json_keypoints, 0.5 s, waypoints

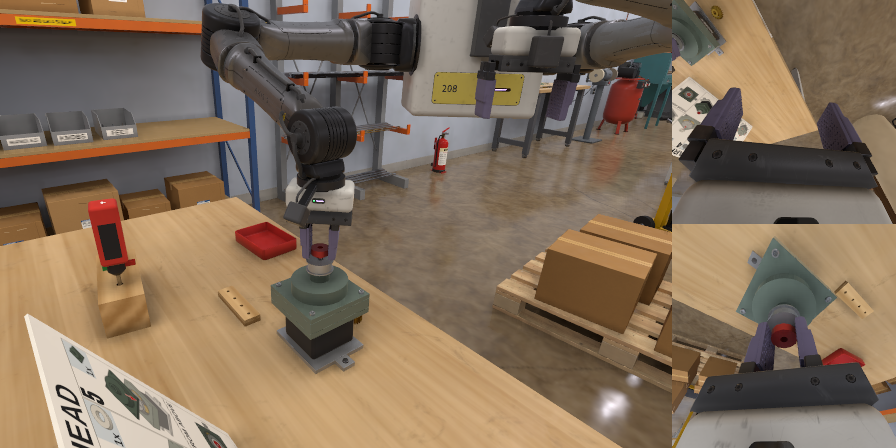R 525 -349 183, 0 -1 -100, -8 -100 1, 28. L 490 -69 393, 0 0 -100, 0 100 0, 94. Base. Camera 1073 -327 467, -91 0 -41, -1 100 2
{"right": {"points": [524.7, -348.7, 303.1, 526.8, -325.1, 183.0, 523.0, -373.4, 183.2]}, "left": {"points": [490.3, -68.6, 512.7, 490.2, -11.6, 392.7, 490.3, -125.6, 392.6]}, "base": [0.0, 0.0, 0.000]}

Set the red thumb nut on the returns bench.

{"right": {"points": [524.8, -348.6, 305.3, 521.1, -339.9, 185.3, 529.3, -358.2, 185.3]}, "left": {"points": [490.3, -68.6, 512.8, 490.2, -11.6, 392.8, 490.2, -125.6, 392.8]}, "base": [0.1, 0.1, 0.000]}
